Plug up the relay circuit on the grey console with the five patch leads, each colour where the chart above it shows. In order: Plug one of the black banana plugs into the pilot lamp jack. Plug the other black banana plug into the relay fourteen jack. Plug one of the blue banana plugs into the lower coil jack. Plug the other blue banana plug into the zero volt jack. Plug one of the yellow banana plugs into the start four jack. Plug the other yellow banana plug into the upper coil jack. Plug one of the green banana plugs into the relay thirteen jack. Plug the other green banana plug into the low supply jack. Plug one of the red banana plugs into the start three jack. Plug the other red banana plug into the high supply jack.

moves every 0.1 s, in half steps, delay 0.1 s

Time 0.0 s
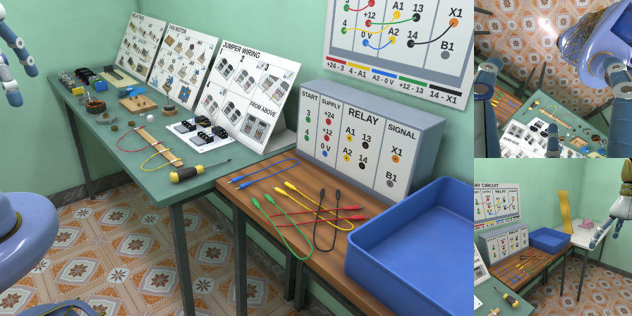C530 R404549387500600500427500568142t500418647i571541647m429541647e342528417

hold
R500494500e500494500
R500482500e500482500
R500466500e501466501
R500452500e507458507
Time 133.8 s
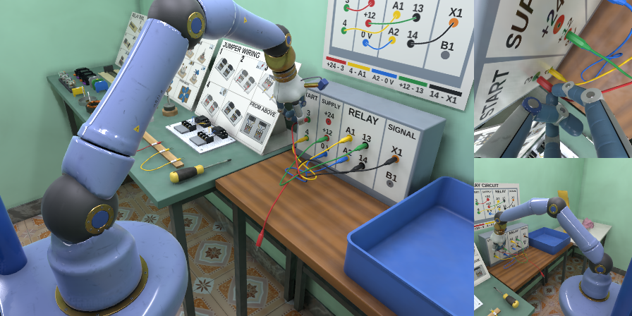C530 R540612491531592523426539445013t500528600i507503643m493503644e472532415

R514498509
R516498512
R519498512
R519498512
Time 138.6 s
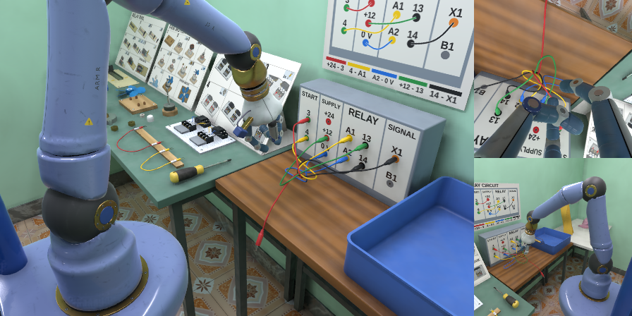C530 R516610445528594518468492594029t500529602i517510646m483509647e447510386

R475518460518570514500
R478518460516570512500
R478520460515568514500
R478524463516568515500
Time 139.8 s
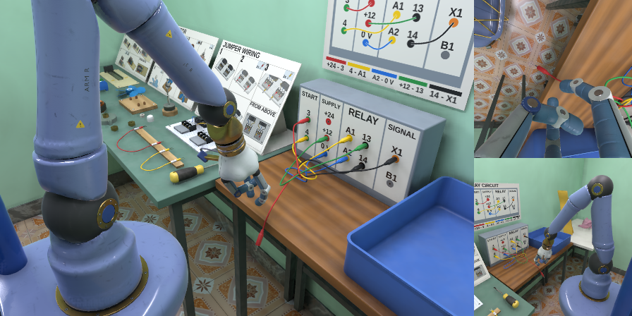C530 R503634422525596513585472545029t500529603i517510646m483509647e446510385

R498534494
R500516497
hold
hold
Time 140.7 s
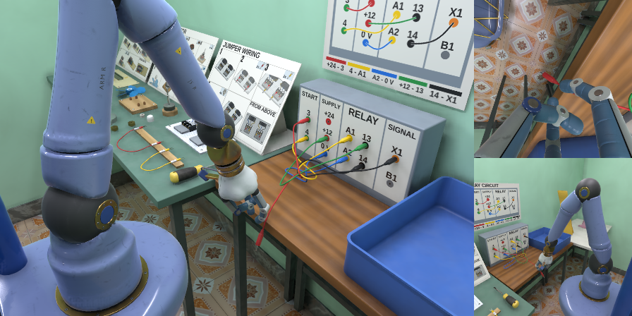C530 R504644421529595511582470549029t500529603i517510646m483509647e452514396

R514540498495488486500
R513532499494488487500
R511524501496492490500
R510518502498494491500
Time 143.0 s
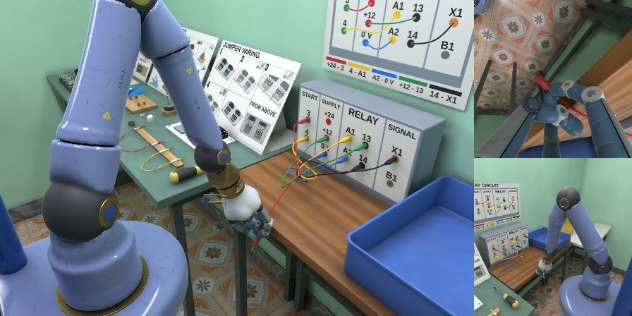C530 R508654421539592510572463558012t500528600i508500641m493500641e454520409

R499458499
R500440500
R501418504501500499500
R504404510501498499500
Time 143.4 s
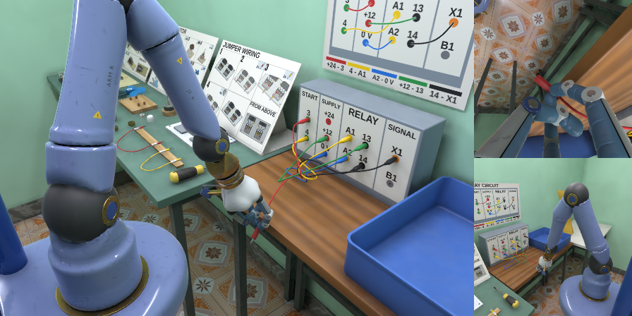C530 R508643421539591510572463558012t500528601i508500641m493500641e445514399

R507400517496486498500e443472424
R512408519492474497500e468480424
R514424519486464494500e497486428
R513440518483456493500e533492420
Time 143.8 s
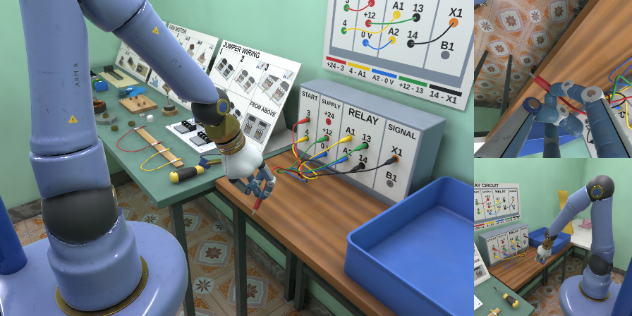C530 R509623424538591513563464568012t500528600i508500641m493500641e438509381

R517448519479450492500e557498414
R521454521477442489500e556504431
R523454523475438487500e545508449
R518460527477434489500e543508464
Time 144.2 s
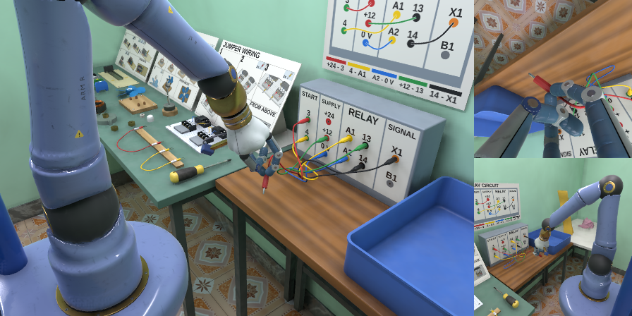C530 R513613428539591514529473592012t500528600i508500641m493500641e449509366

R521464527477434489500e544510471
R521468527475434487500e550514475
R520474528475434487500
R520476528475434487500
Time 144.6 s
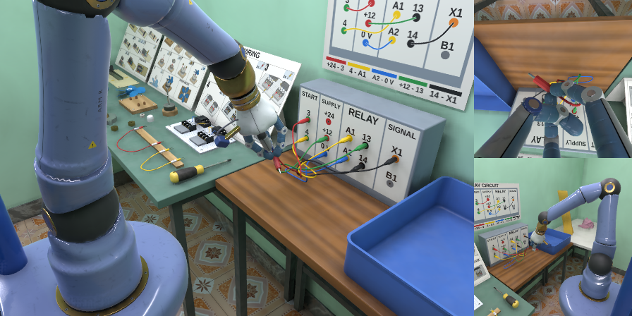C530 R517606434538591516480491597012t500528601i508500641m493500641e460512360

R520478528474434486500
R519480531475432484500
R521482532475432484500
R521482532475432484500
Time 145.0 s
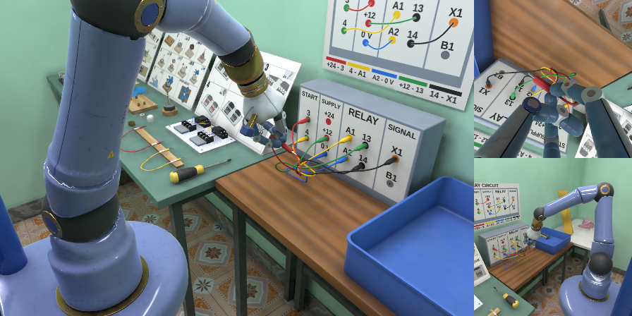C530 R522601440538591519435512575012t500528600i508500641m493500641e471517357

R521486535475434484500
R521488535475434484500
R521490535475434484500
R522492537477434483500
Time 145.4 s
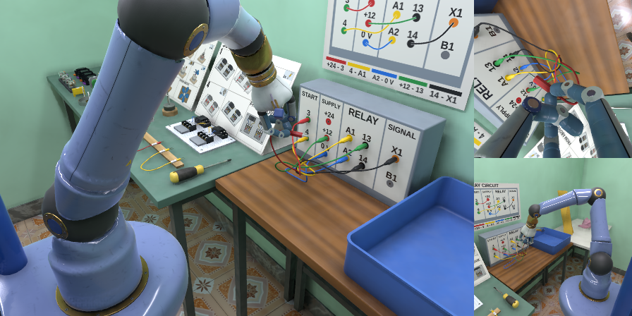C530 R526599447538590520410531531012t500528601i508500641m493500641e482523359

R522494540477434483500
R524498542477434483500
R527502545477438483500
R530506548480440483500
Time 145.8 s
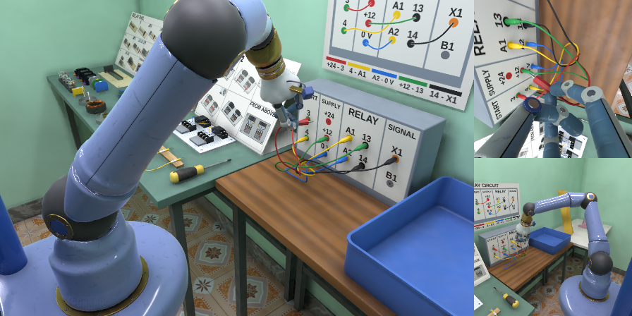C530 R532598456537590523411542480012t500528600i508500641m493500641e492530364

R537514553484452485500
R546526558491466490500
R546534555498482494500
R541536543
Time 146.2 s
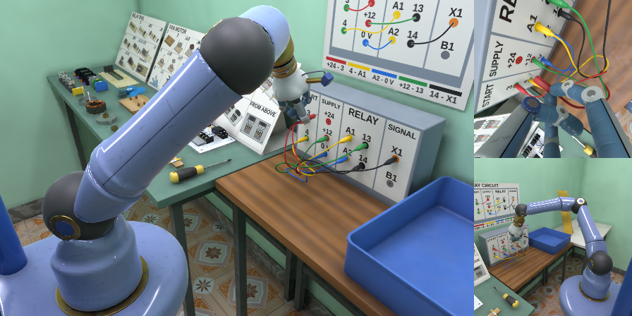C530 R540602468537590525426544449012t500528600i508500641m493500641e501539374

R531530529503500497500
R519522518
R509512508
hold
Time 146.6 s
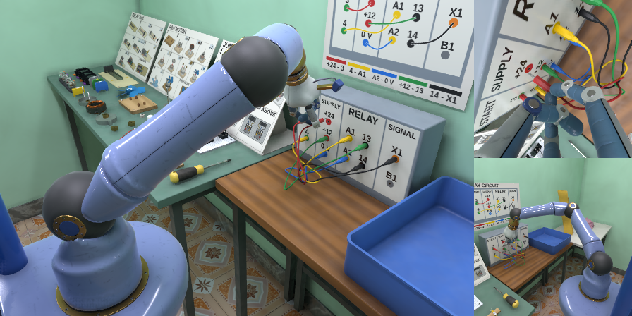C530 R546608474537589526427545448012t500528601i508500641m493500641e503544379

hold
hold
hold
R501502501500500503500
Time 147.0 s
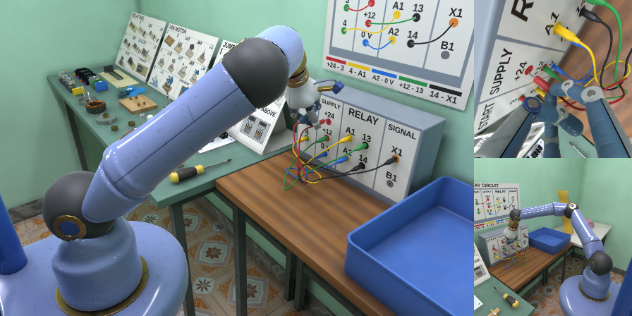C530 R546609474538589526427546449012t500528600i508500641m493500641e503543379

R503506503498502504500
R501508504
R503506503499504501500
R504502502
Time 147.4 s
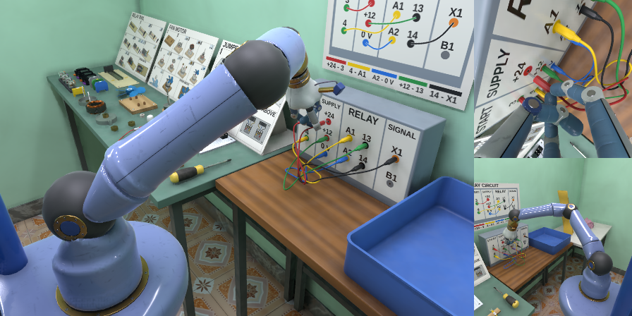C530 R547610474536590524426544450012t500528601i508500641m493500641e504545380

R505500503
R505500506
R508498506
R509498508
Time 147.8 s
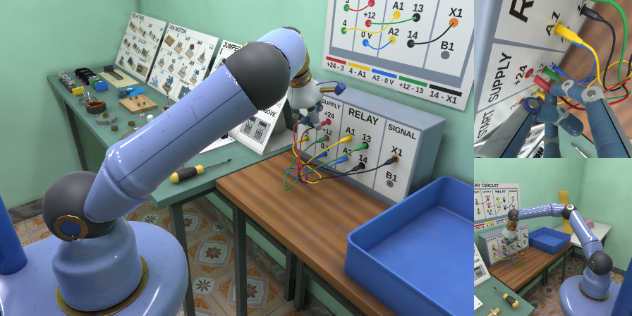C530 R548610475536590524425543450012t500528600i508501642m494502642e504546382

R512496508
R515496508
R515496508
Rt500501502
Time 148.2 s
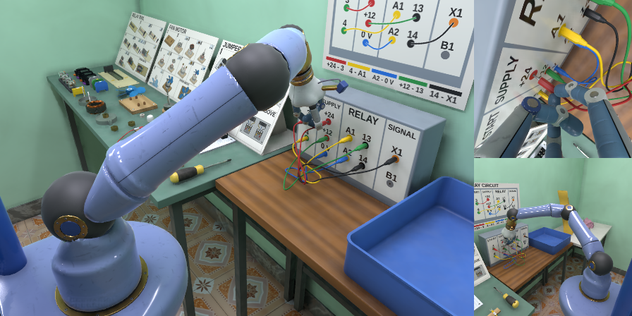C530 R549609476536590524425543450016t500528601i509507643m494507643e505547383

Ri485491490m516491489
Rt500500499
hold
hold
R500502497
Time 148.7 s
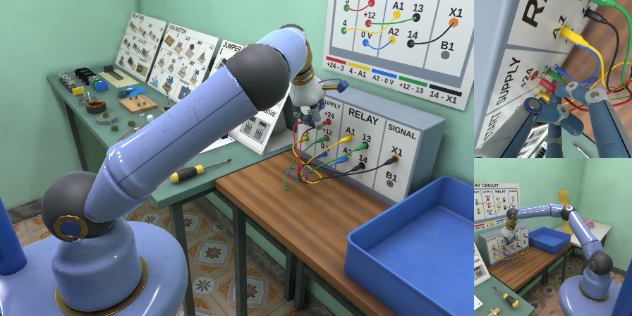C530 R549609476536590524425543450017t500528600i509507643m494508643e505547383

R491504492
R485504489
R484504488
R488502489
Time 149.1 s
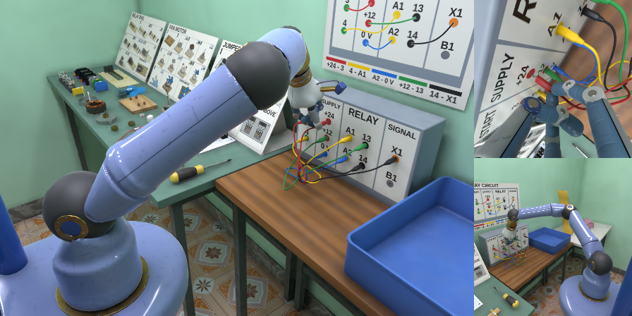C530 R547610474537590524425544450012t500528600i509500642m494501642e504545380

hold
hold
hold
R503498503497498505500
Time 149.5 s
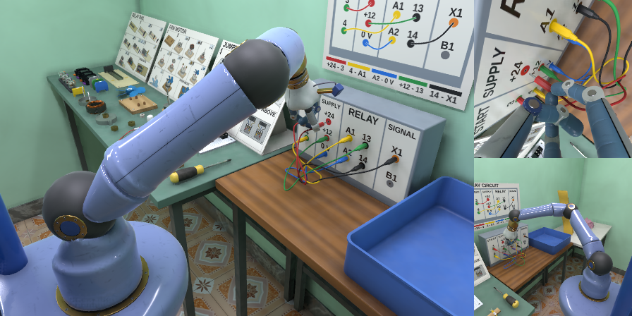C530 R546610474536590524425544450012t500528600i509500642m494501642e504544380

R504496504494498508500
R504498504494500508500
R504498504495500507500
R507498505
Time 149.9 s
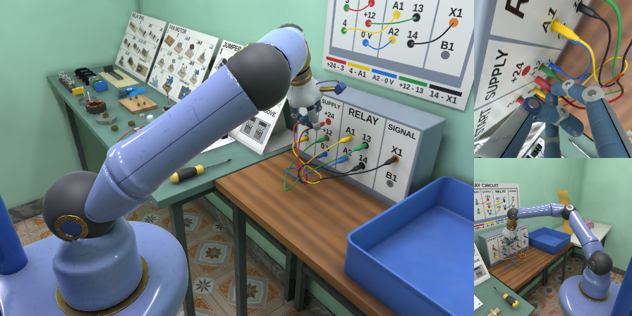C530 R546610474531593521423538448012t500528600i509500642m494501642e505547383

R507500505
R507500505
R505498503
R504498504
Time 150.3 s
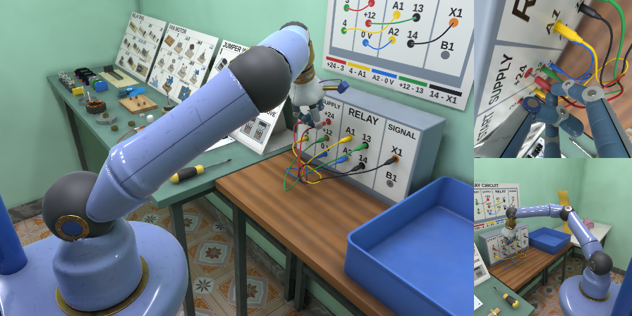C530 R548610475530593521423537448012t500528600i509500642m494501642e505548385

R503498503
hold
hold
R505498503
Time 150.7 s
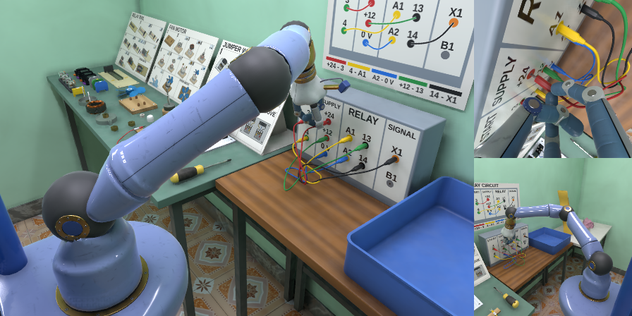C530 R548610476530593521423537448012t500528600i509500642m494501642e505548385

R508496506
R511496509
R512498508
hold
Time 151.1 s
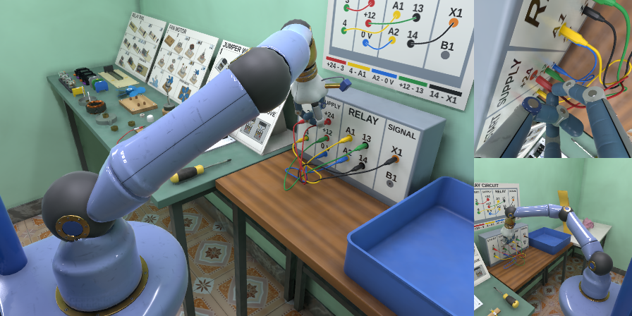C530 R549609477530593521423537447013t500528600i509502642m495503642e505549387

R505500503
hold
hold
hold
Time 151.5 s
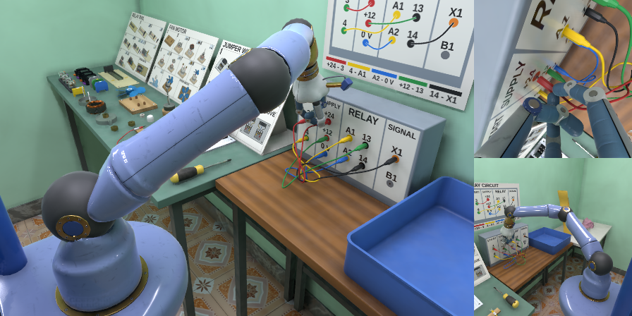C530 R550609477530593521423537448013t500528600i509503643m494504642e505549387

R510500505
R514500509
R515500511
R516500512
R518500511
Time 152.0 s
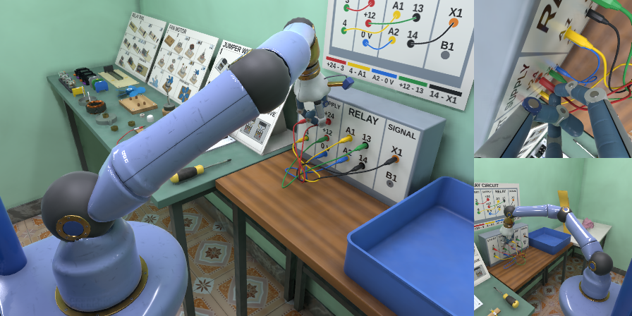C530 R551608478530593520423536447016t500528600i509507643m494507643e505550389

R518500511
hold
hold
hold
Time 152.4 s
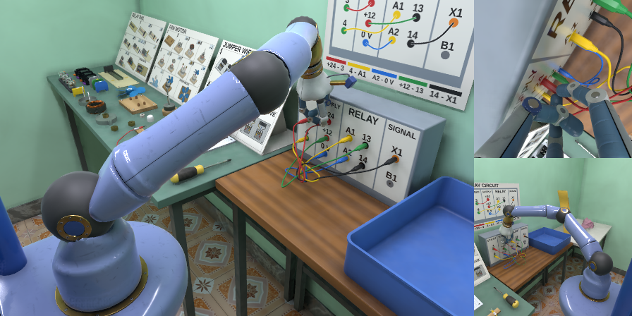C530 R552608479530593520423536447018t500528600i510509644m494509644e506551390

hold
R500504500
R495506494
R491506492
R492504494
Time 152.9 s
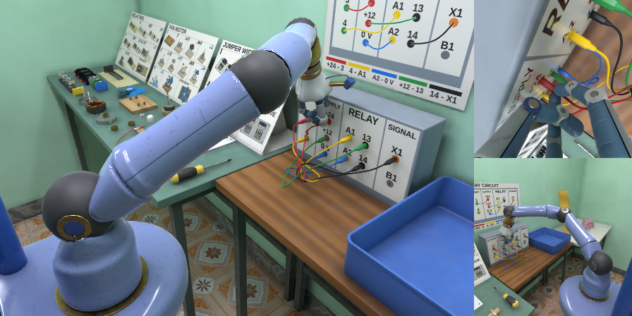C530 R551609478530593521423537448014t500528600i509503643m494504643e506550388

R493502495
hold
hold
hold
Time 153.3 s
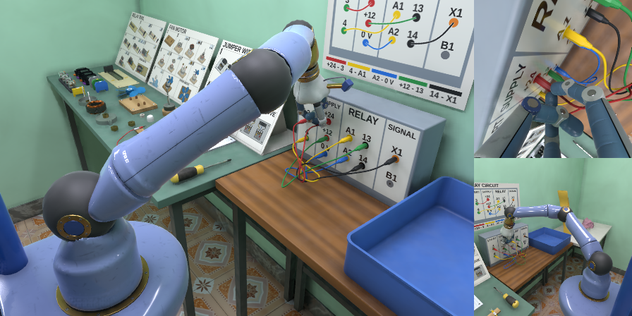C530 R550610477531593521423537448012t500528600i509500642m494501642e506549387

Ri504503500m495504501
Ri508505499m492505500
Rm492505499
Ri509506500m490506501
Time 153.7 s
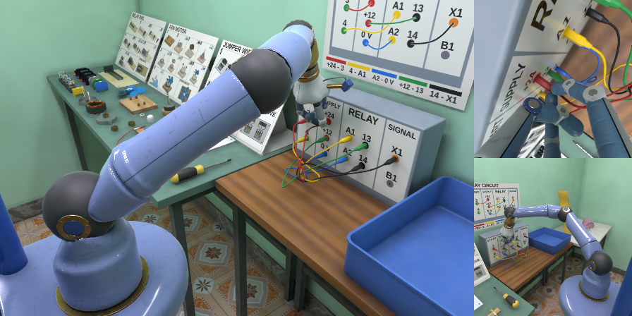C530 R550609477531593521423537448018t500528600i513502641m490503642e505549387

Rt500500501i506506504m492506504
Ri501504504m496504505
Rt500500502i497502504
Ri497501503
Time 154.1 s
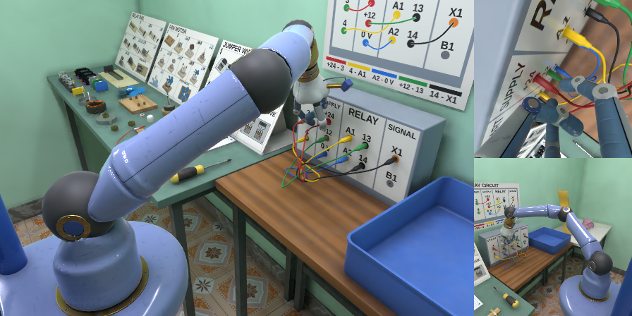C530 R550609477531593521423537448030t500528601i519509644m482509645e505549387

Rm501500501
hold
hold
R496484496499500501500m501500500
